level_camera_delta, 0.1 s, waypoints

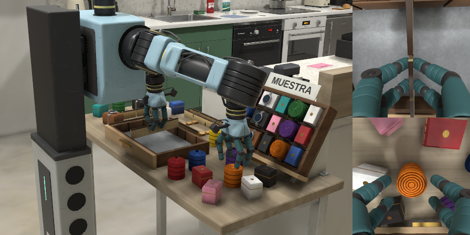R 178 575 1330, 0 100 0, -55 0 83, 55, tips 19 -36 131, 19 35 131, -19 35 131, -19 -35 131. L -70 587 1658, 1 100 4, 53 3 -85, 0, tips 19 7 130, 19 -8 131, -19 -7 131, -19 9 130. Base. Camera 662, 0 32 95, 100 -1 0

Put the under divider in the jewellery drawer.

R499500500500500500501t500500500i500500500m500500500r500500500 L502510500498500503500t500474484i500538470m500538470r500463472 B501500500
